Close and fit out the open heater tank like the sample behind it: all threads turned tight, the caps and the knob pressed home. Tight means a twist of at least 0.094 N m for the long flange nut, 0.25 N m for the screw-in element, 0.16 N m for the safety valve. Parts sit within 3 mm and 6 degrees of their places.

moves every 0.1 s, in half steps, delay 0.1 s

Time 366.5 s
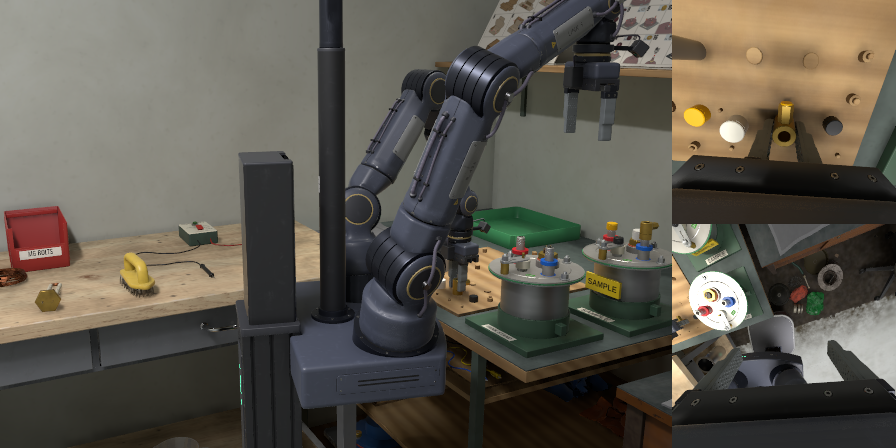C514 R611542580500600500521500402110e554515537 L575657700500600500546500411027e549527680

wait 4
L498478498
L500452496
L505416488
L510392479
L517380463
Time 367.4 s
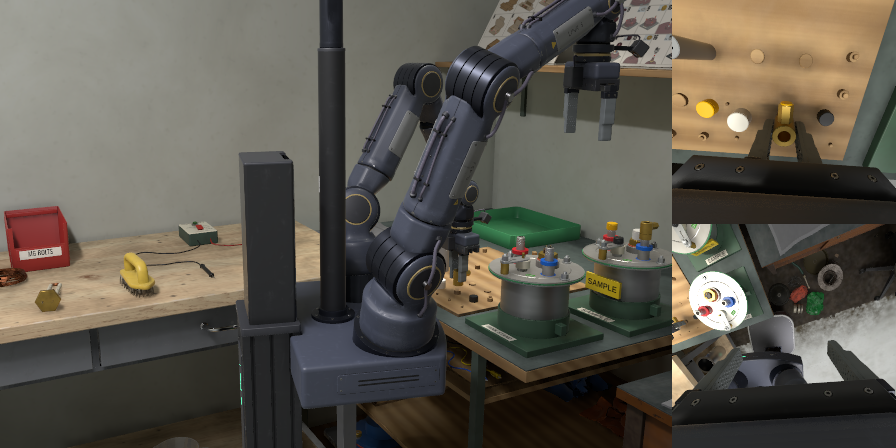C514 R611542580500600500521500402110e554515537 L575647699500600500546500411027e542521677

L524384450
L531392436500502500500
L538398425
L543408413
L546418408
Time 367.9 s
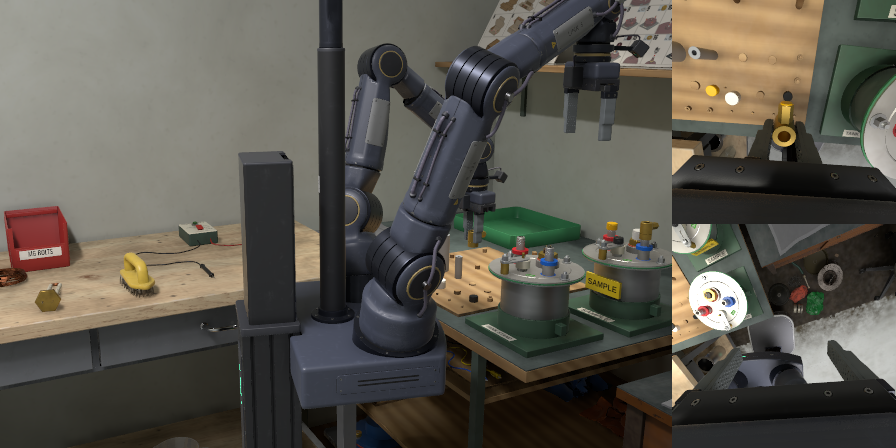C514 R611542580500600500521500402110e555515537 L583618685500600500545500411027e521512670

L551426400500502500500e511496463
L553434396
L555446392
L556454388
L555468390498502500500
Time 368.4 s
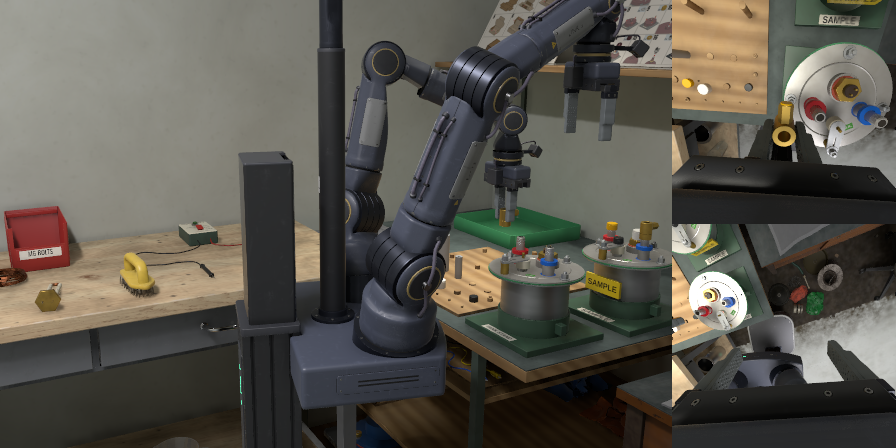C514 R611542580500600500521500402110e555515537 L597599659500600501545500411027e524511661

L558480386
L555504394
L543524413
L527534446500502498500
L512534475
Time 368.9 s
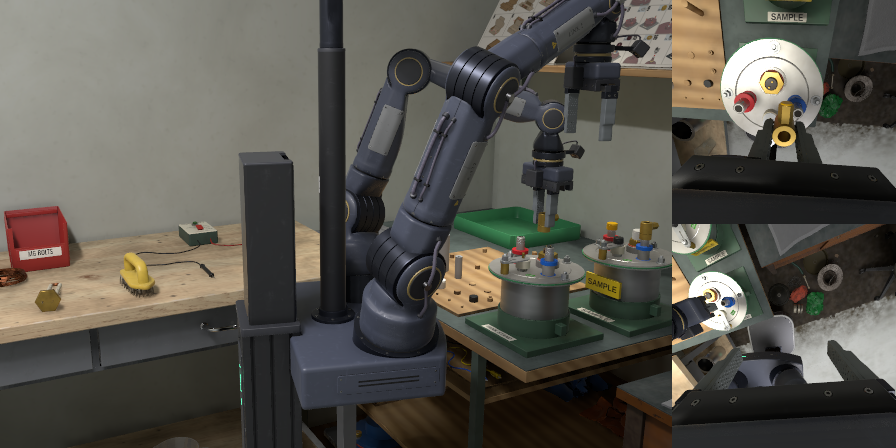C514 R612542580500600500521500402110e554515537 L611598631499600500544500410027e537515645

L500522496
hold
hold
hold
hold
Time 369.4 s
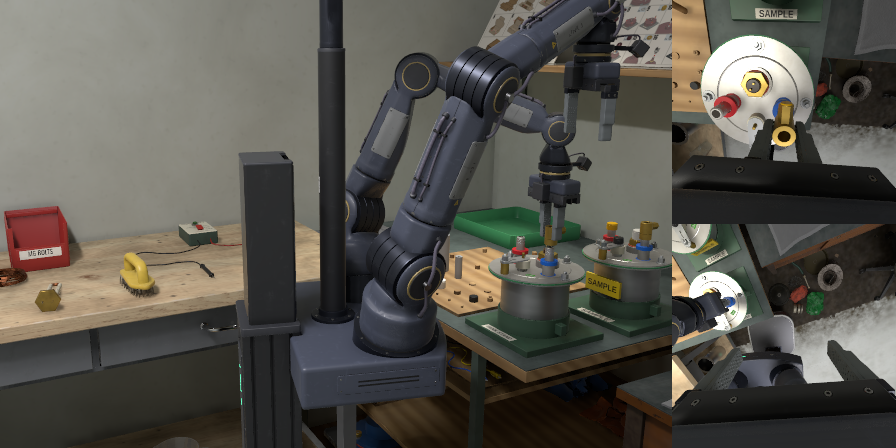C514 R611542580500600500521500402110e554515537 L613603628500600500543500410027e540516643

hold
L498498502
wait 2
L498500502
L496504504500498500500
L496508502
L498510502
L498510502
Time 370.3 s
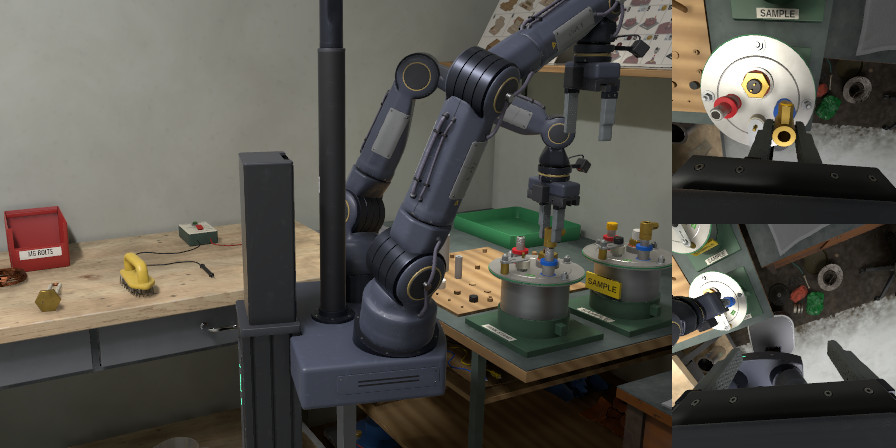C514 R611542580500600500521500402110e554515537 L612604628500600500544500410027e541516643

L496508502
L498508500
L498506500
hold
hold
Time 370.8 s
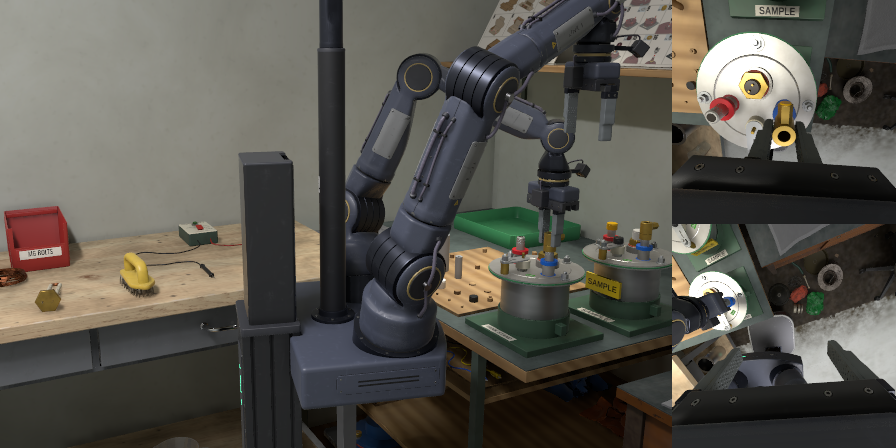C514 R611542580500600500521500402110e554515537 L612606628500600500544500410027e541517642

L498502502500546500500
L500502502500592500500e508502523
L500500502500612500500
L500500502500614500500
L500500502500614500500
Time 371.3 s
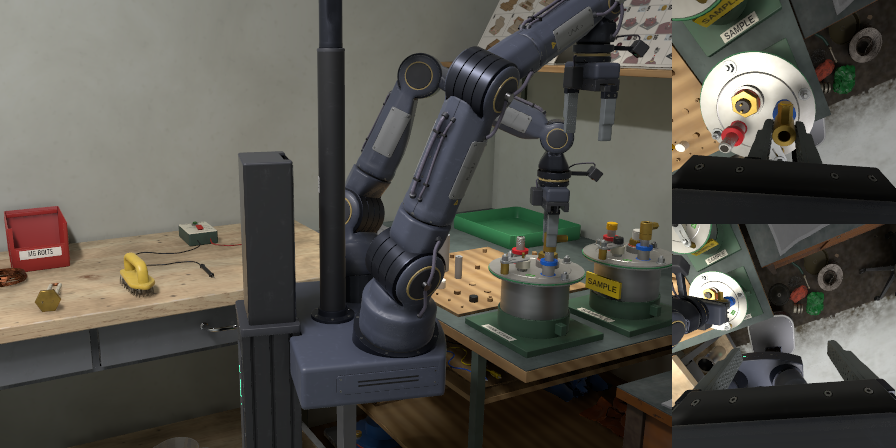C514 R611542580500600500521500402110e554515537 L612606629500600500493500400027e542517647

L500500500500614500500
L500500500500614500500
L500500500500616500500
L500500500500614500500
L498500498500614500500e510506519
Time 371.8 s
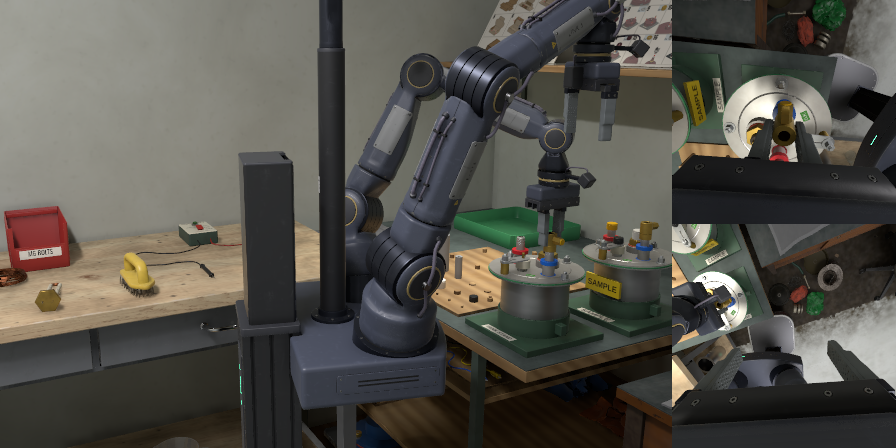C514 R611542580500600500521500402110e555515537 L613607629500600500407500464027e545518655

L498500498500616500500
L498500498500616500500
L498500498500616500500
L496500498500614500500
L496500498500612500500
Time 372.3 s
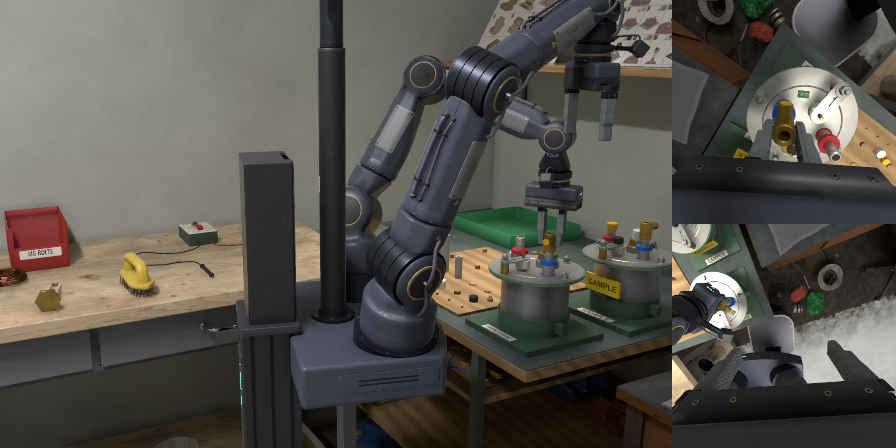C514 R611542580500600500521500402110e554515537 L613607629500600500422500563027e547520662

L496500498500612500500
L494500497500616500500
L494500497500606500500
L494498499500568500500
hold
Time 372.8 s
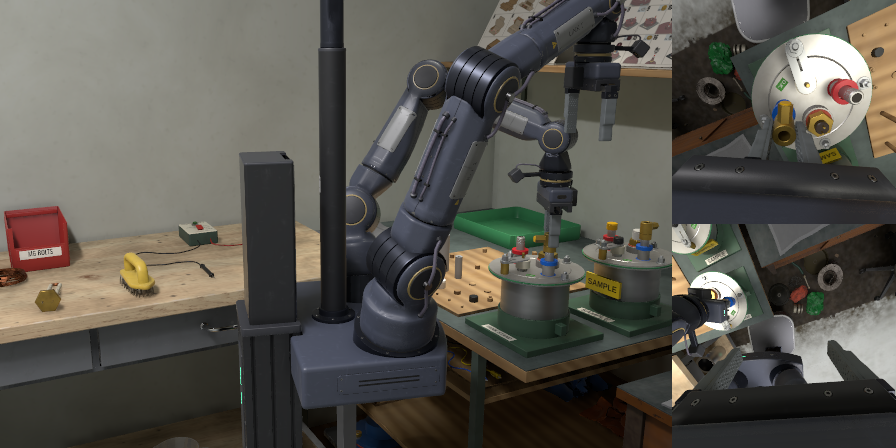C514 R612542580500600500521500402110e554515537 L613607629500600500508500600027e550523668

hold
L494498499500500500500
L498498500
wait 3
L496498500500500500540
L496498500500500500540
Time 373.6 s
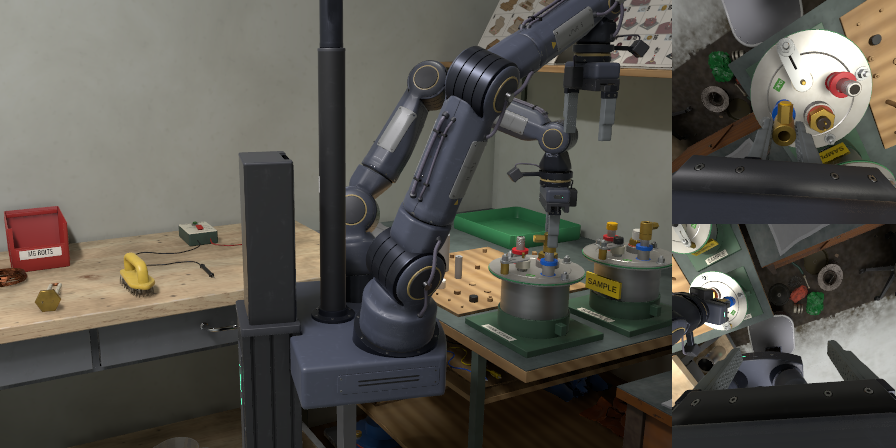C514 R611542580500600500521500402110e554515537 L613607629500600500513500599027e550523669

L496498500500500500540
L498498502500498500540
L498500502500498500529
hold
hold
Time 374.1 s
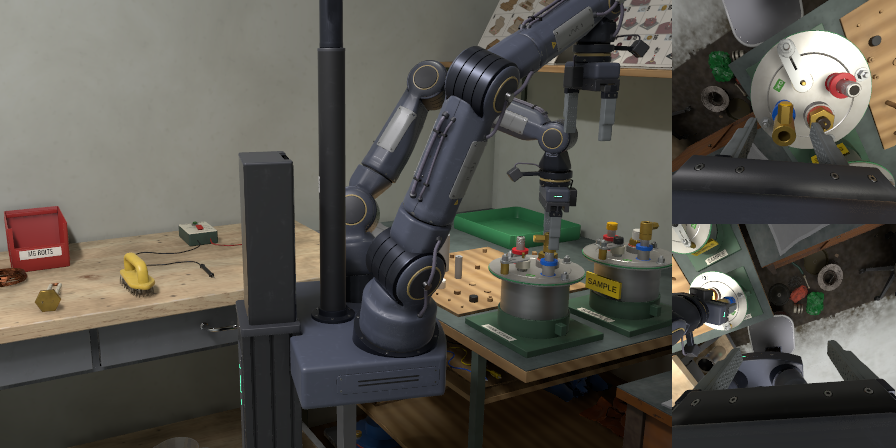C514 R611542580500600500521500402110e554515537 L613607629500600500512500599075e550523669

hold
L498498500500498500500
L498498500500462500500
L496500500500416500500
L496500500500390500500
L496498500500384500500
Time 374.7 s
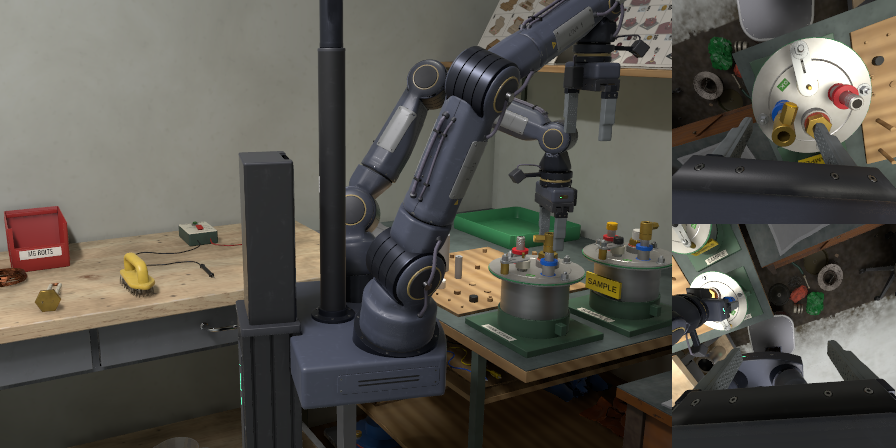C514 R611542580500600500521500402110e554515537 L613607629500600500483500599080e549523667

L498498500500384500500
L498498502500380500500
L498498502502380500500
L496498500502380500500
L496500500500382498500
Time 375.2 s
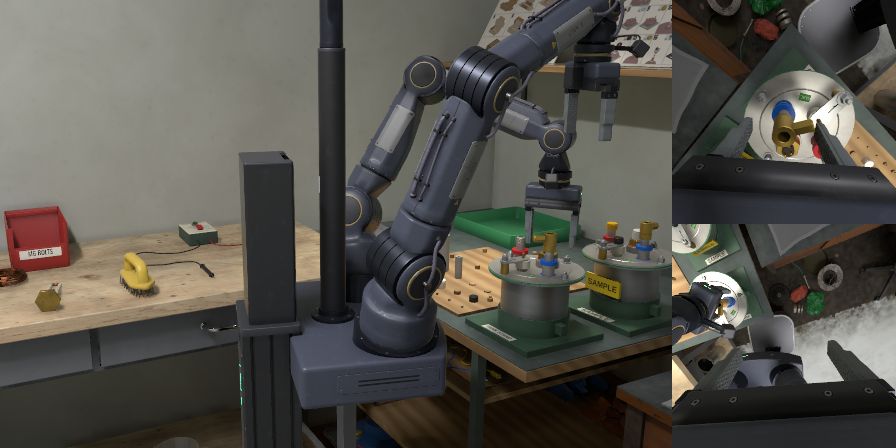C514 R611542580500600500521500402110e554515537 L613607629500600500410500543080e547520661

L498500500500382498500e489492467
L498498500500382500500
L498498500500380500500
L498498500500384500500
L498500500500384500500
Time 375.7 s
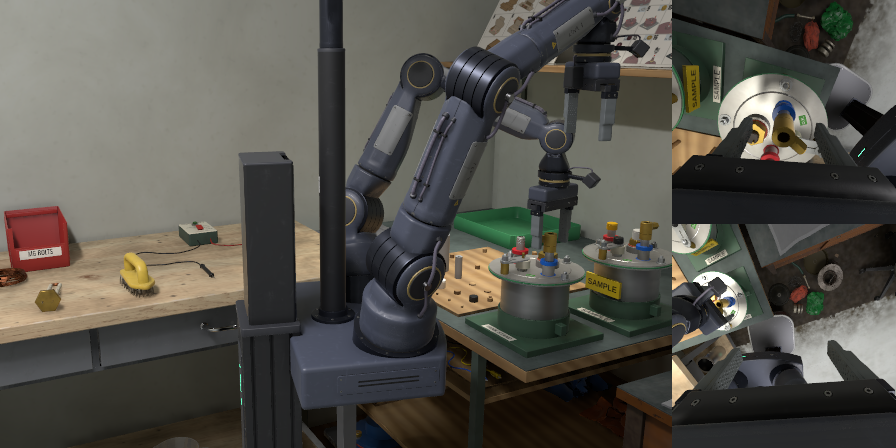C514 R611542580500600500521500402110e554515537 L613607629500600500427500432080e544518653

L498500500500382500500
L498498502500380500500
L498498502500382500500
L498498500500384498500e491498459
L498500500500382498500
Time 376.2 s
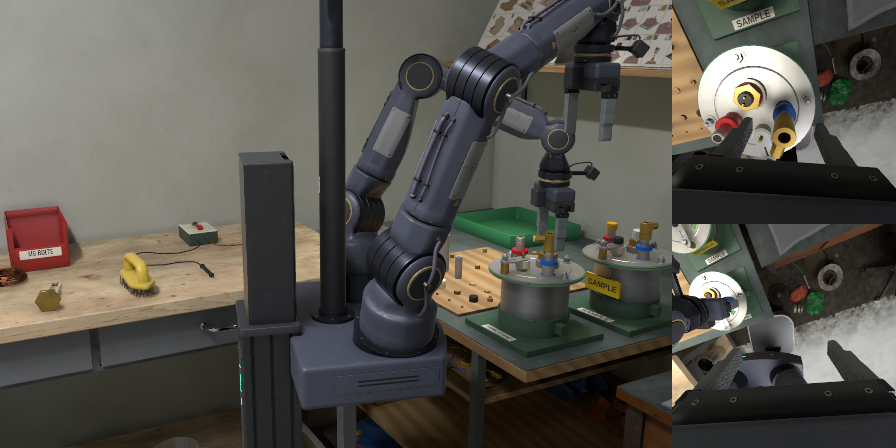C514 R611542580500600500521500402110e554515537 L613607629500600500525500403080e543517646

L496498500500380500500
L496500502500384500500
L498498500500382500500
L498498500500382500500
L498498500500384498500
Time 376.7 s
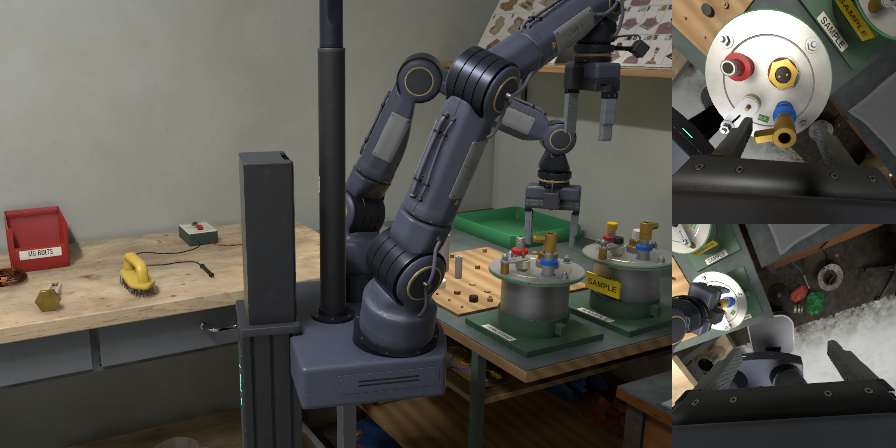C514 R611542580500600500521500402110e554515537 L613607629500600500597500476080e540518635

L498500502500382498500e494512447
L498500502500382500500
L498500502500382500500
L498498500500388500500
L496498500500422498500
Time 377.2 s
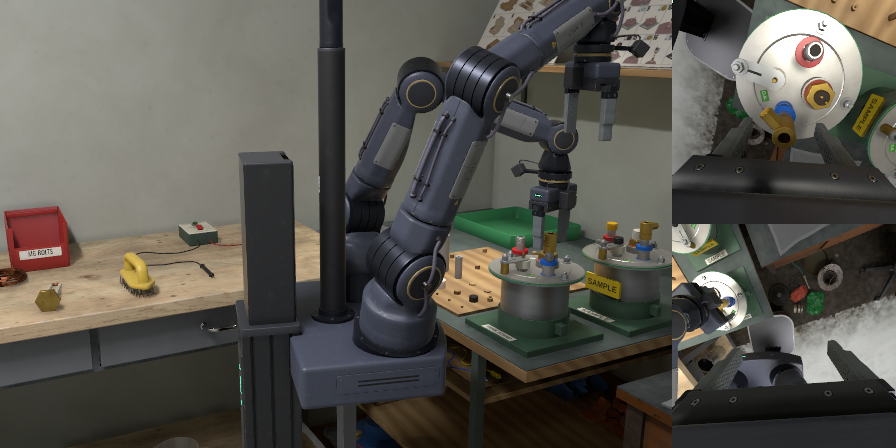C514 R611542580500600500521500402110e554515537 L613607629500600500567500574080e539521622

L498498500500468498500
L498500502500492500500
hold
L498500502500502500460
L498498502500502500460
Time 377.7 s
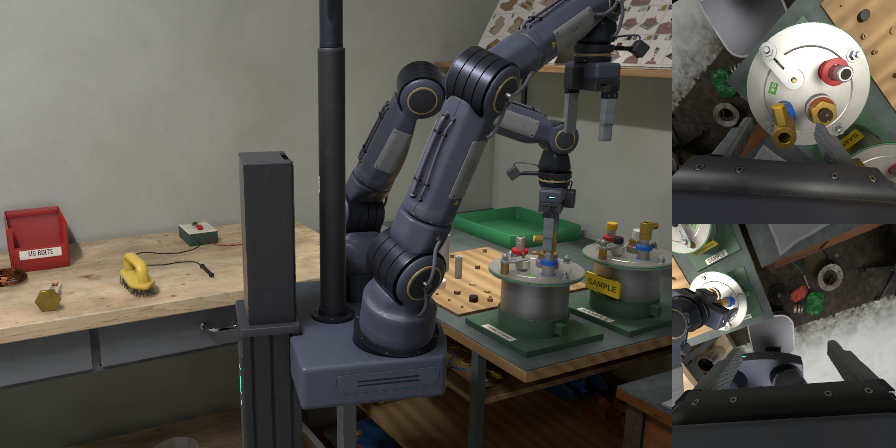C514 R611542580500600500521500402110e554515537 L613607628500600500537500593080e539522618

L498498502500500500460
L498498502500500500460
L498498502500500500460
L498498500500500500460
L498500500500500498460
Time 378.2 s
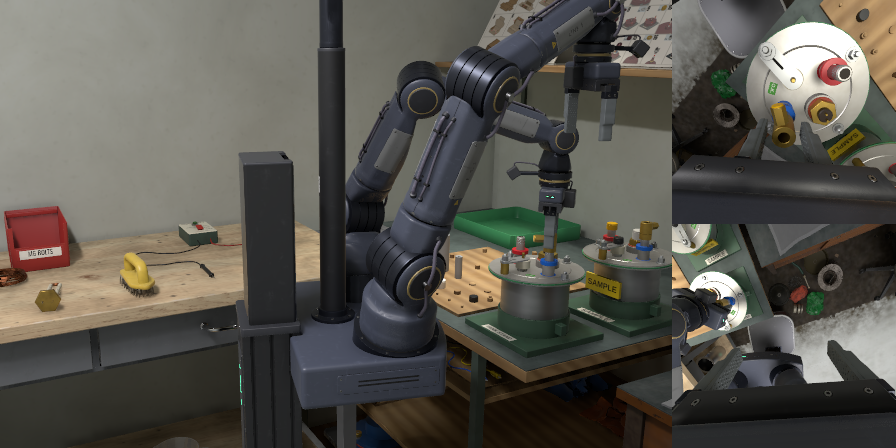C514 R611542580500600500521500402110e554515537 L613607629500600500538500593040e539522618

hold
L496500502500504500500
L496500502500538500500
L496500502500582500500
L498500500500610500500
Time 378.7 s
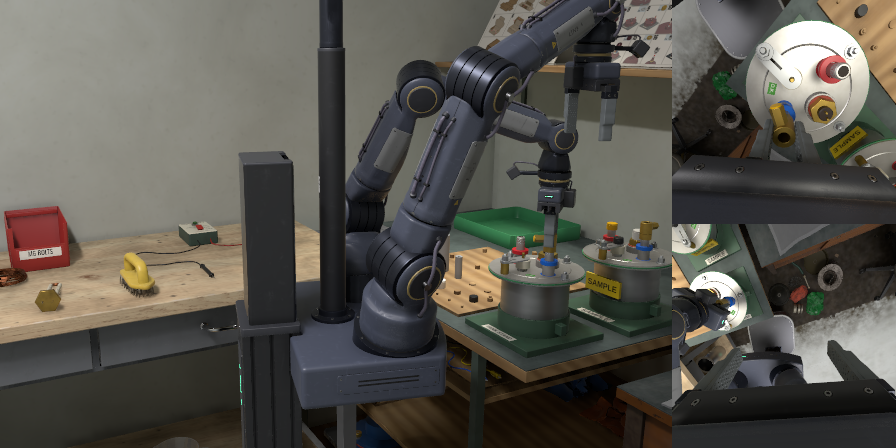C514 R611542580500600500521500402110e554515537 L613607629500600500547500588025e539522619

L498500500500616500500
L498500500500616500500
L498500500500616500500
L496500500500618500500
L496500500500616500500e507496535
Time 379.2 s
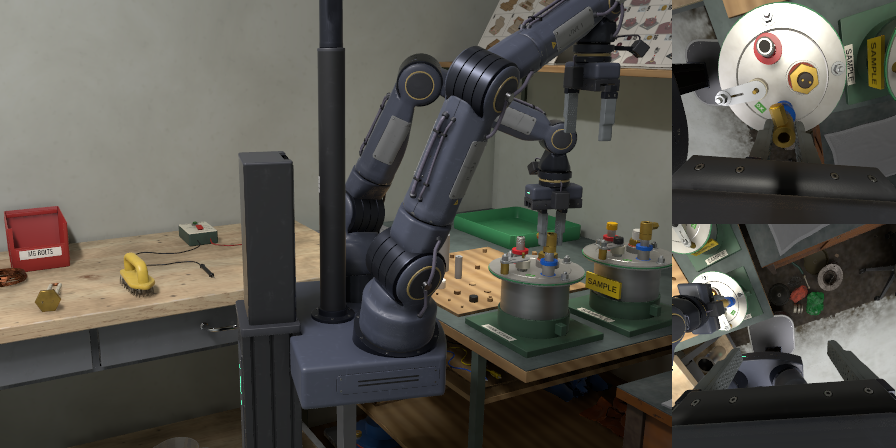C514 R611542580500600500521500402110e554515537 L613607629500600500600500505025e540518632

L496500500500616500500
L496502500500618500500
L496502500500616500500
L496502500500618500500
L496502500500618500500
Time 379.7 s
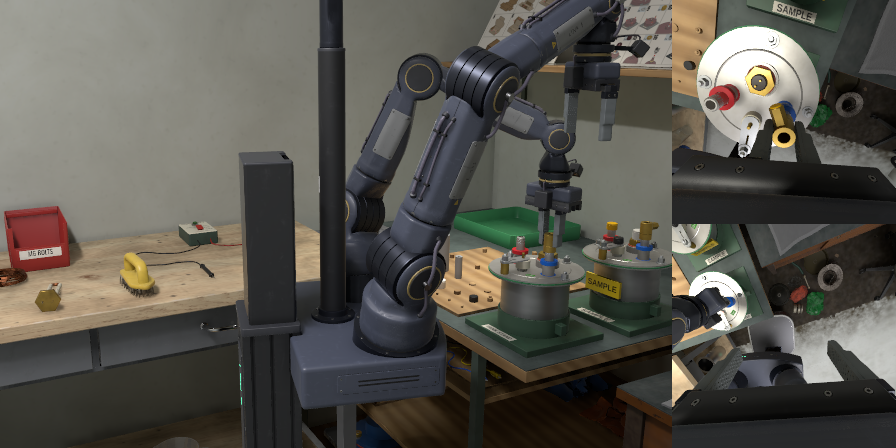C514 R611542580500600500521500402110e554515537 L613607629500600500553500415025e542517642

L496502500500616500500
L496502500500616500500
L496502500500618500500
L496502500500618500500
L496502500500618500500e510506523
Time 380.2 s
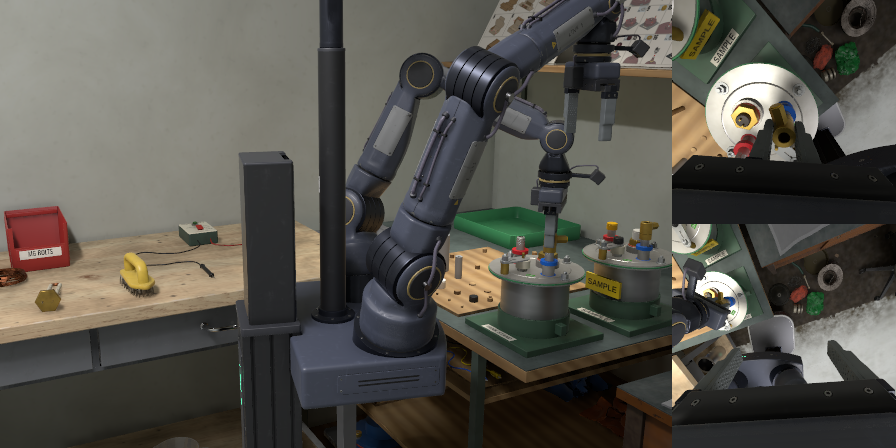C514 R611542580500600500521500402110e554515537 L613607629500600500452500412025e544518652

L496502500500616500500
L496502502500618500500
L496502502500616500500
L496502502502612500500
L496502502502580500500
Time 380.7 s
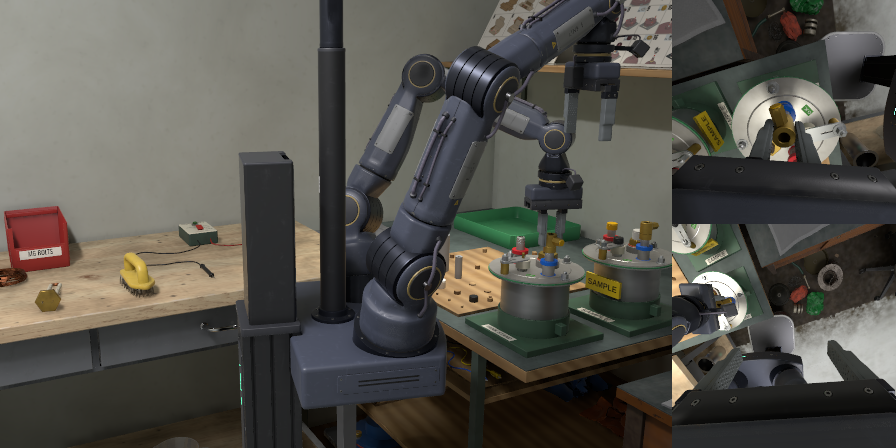C514 R611542580500600500521500402110e554515537 L613607629500600500400500500025e546519659

L496502502500532500500
hold
hold
L498498500500500500500
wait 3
L498498500500498500540
L498498500500500500540
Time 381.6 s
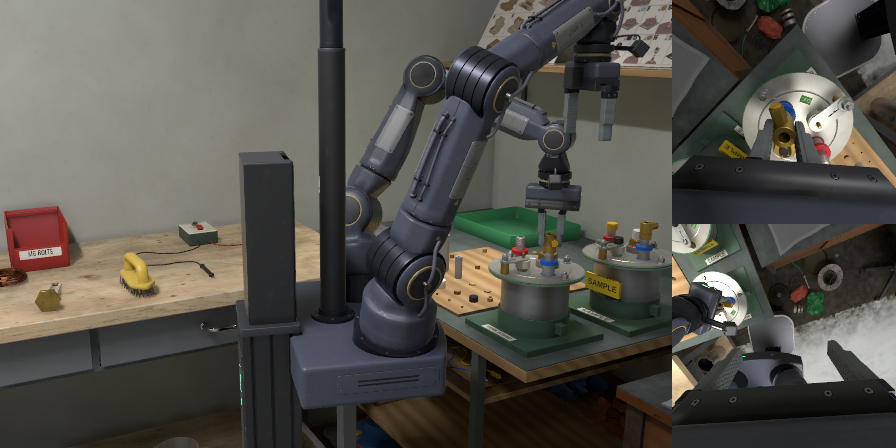C514 R611542580500600500521500402110e554515537 L613607629500600500406500535025e547520661

L498498500500500500540
L498498500500500500540
L498500502500500500540
L498500502500500500527
hold
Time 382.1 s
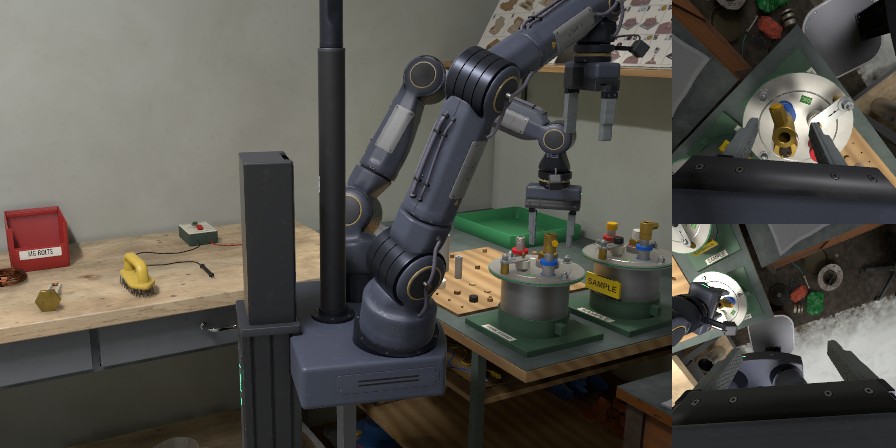C514 R611542580500600500521500402110e554515537 L613607629500600500406500535065e547520661

hold
hold
hold
L496498500500488500500
L496500500500450500500
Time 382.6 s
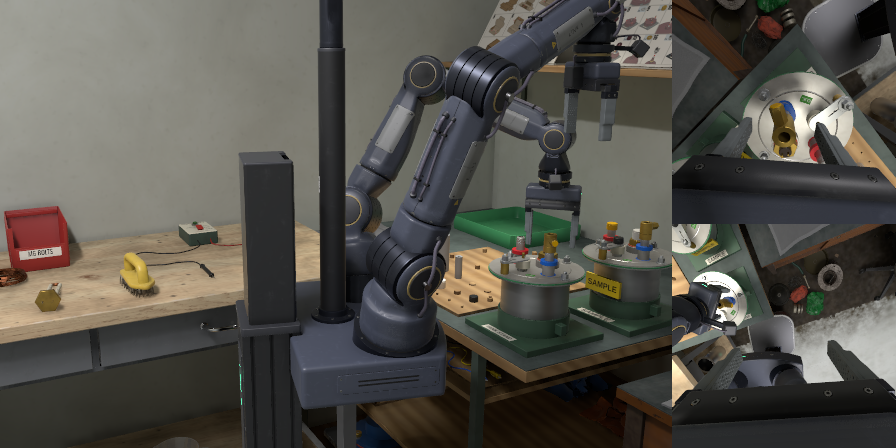C514 R611542580500600500521500402110e554515537 L613607629500600500406500534080e547520661

L498502500500410500500
L498502500500392500500
L498500500500390500500
L498498500500388500500
L498498500500390500500
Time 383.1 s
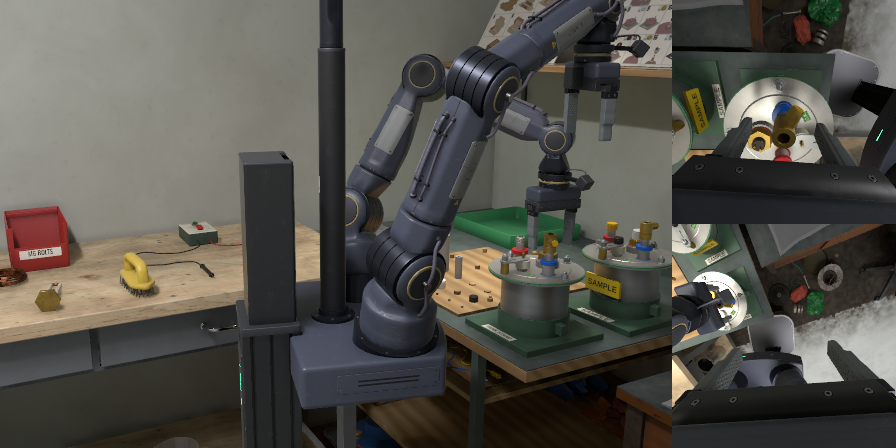C514 R611542580500600500521500402110e554515537 L613607629500600500412500453080e546519657

L498498502500388500500
L498498502500388500500
L496500500500390500500e491496465
L496500500500388500500
L498498500500390500500
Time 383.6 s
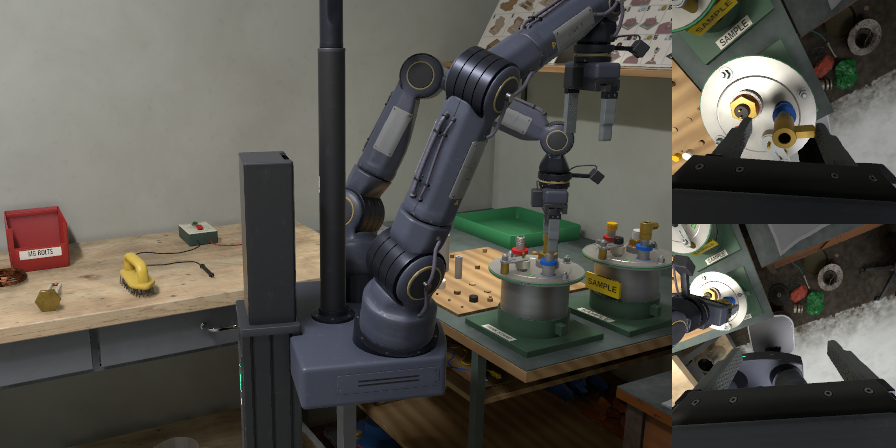C514 R611542580500600500521500402110e554515537 L613608629500600500494500400080e544517649

L498498500500390500500
L498498500500386500500
L498498500500386500500
L498498502500390500500
L498500502500390500500
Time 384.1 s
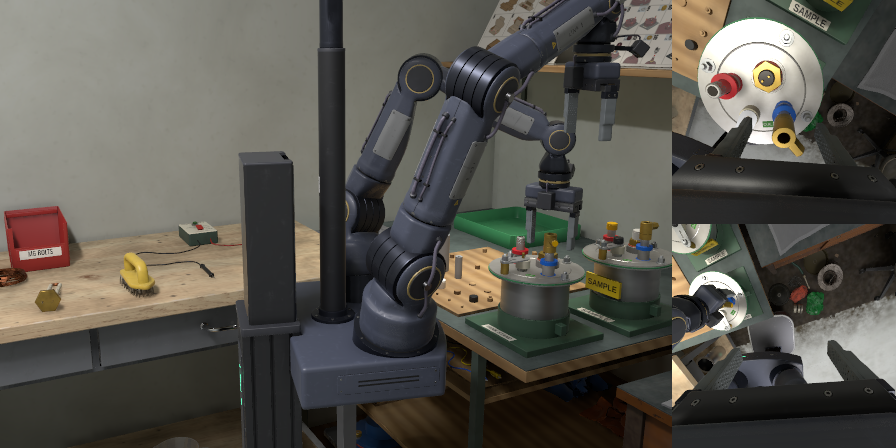C514 R611542580500600500521500402110e554515537 L613607628500600500582500442080e542517640

L498500500500388498500e494506453
L498500500500400498500
L496498500500440500500
L496498502500478500500
hold
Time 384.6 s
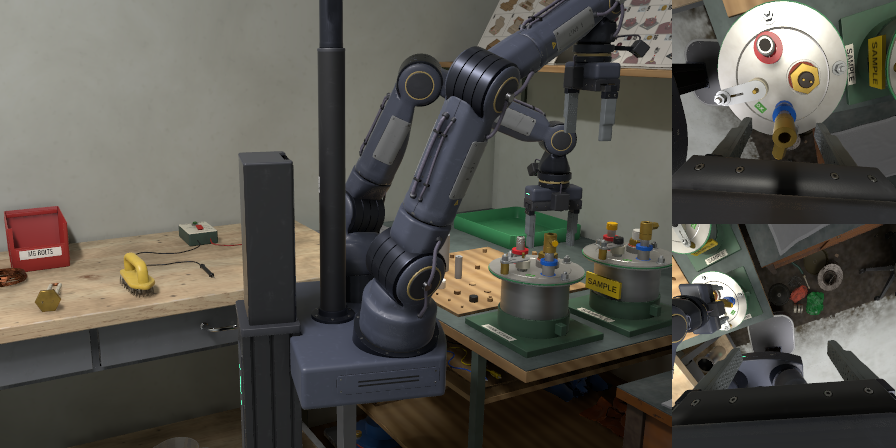C514 R611542580500600500521500402110e554515537 L613607628500600500599500517080e540518631

hold
L498500500500500500460
L498500500500500500460
L498498500500500500460
L498498502
L498498502500500500460
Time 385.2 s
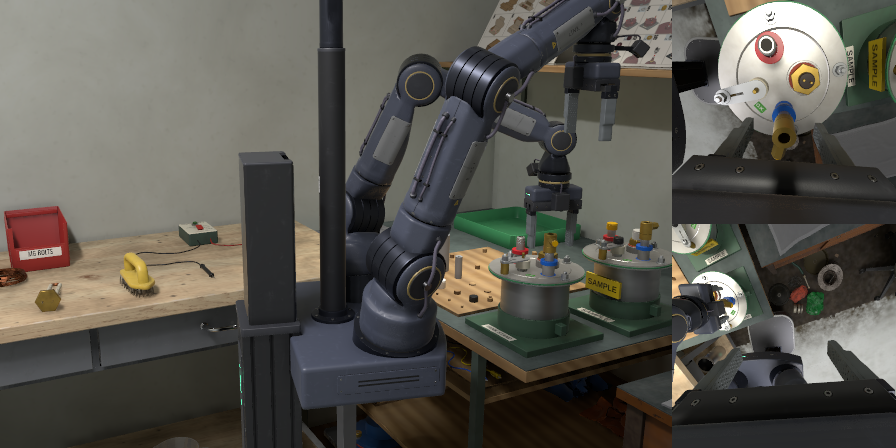C514 R611542580500600500521500402110e554515537 L613607628500600500598500517069e540518631

L498498502500500500460
L498498500500500500460
hold
hold
hold
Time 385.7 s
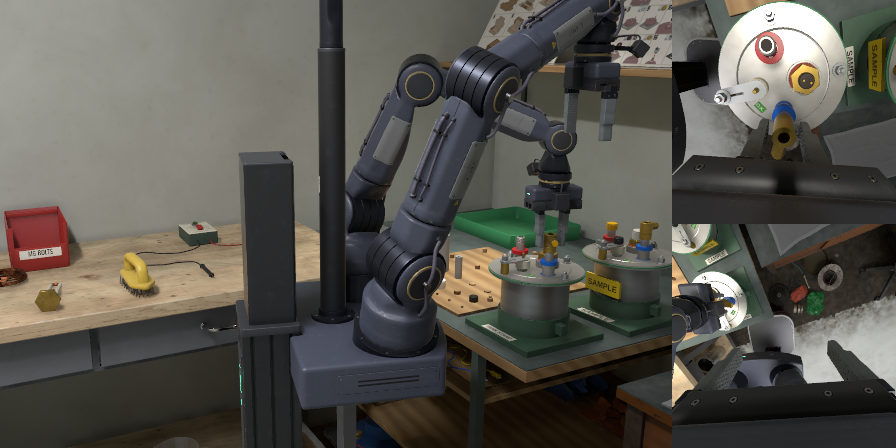C514 R611542580500600500521500402110e554515537 L613607628500600500598500517031e540518631

hold
hold
L498500502500512500500
L498500502500554500500
L496500502500596500500
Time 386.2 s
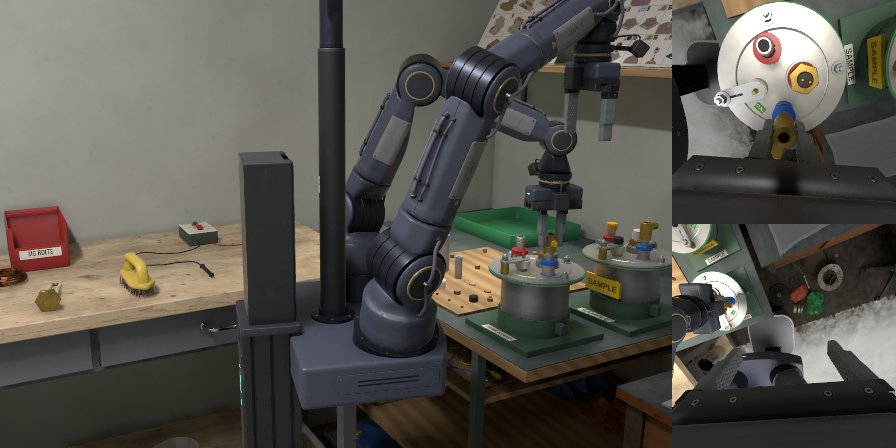C514 R611542580500600500521500402110e554515537 L613607628500600500600500510027e540518631

L498500502500616500500
L498500502500620500500
L498500502500620500500
L498500502500618500500
L498500502500620500500
